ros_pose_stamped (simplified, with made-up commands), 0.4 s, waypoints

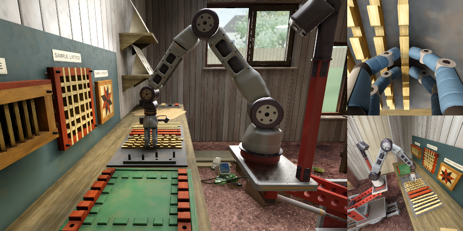R 776 -117 886, 0 0 -100, 0 100 0, 11, tips 18 -13 147, 18 13 147, -18 13 147, -18 -13 147. Camera 657 808 1245, 1 -97 -23, -100 -1 0
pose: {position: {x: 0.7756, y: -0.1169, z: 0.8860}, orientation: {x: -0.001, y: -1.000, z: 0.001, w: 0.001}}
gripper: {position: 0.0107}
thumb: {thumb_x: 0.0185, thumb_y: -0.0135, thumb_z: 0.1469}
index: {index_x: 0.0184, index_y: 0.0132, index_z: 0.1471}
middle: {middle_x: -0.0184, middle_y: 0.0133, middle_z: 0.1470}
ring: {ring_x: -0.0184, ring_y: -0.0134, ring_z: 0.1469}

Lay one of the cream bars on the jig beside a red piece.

pose: {position: {x: 0.7744, y: -0.1129, z: 0.9209}, orientation: {x: -0.014, y: -1.000, z: 0.001, w: 0.001}}
gripper: {position: 0.0000}
thumb: {thumb_x: 0.0185, thumb_y: -0.0045, thumb_z: 0.1429}
index: {index_x: 0.0184, index_y: -0.0008, index_z: 0.1411}
middle: {middle_x: -0.0184, middle_y: -0.0007, middle_z: 0.1410}
ring: {ring_x: -0.0184, ring_y: 0.0006, ring_z: 0.1409}
